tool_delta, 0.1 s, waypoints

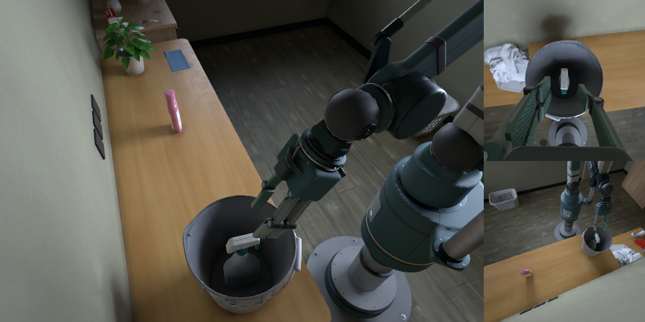R 52 596 345, -41 91 -9, -22 0 98, 65. Camera 1714, 0 76 65, 100 0 0

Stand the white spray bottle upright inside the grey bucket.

R500499470500501500500
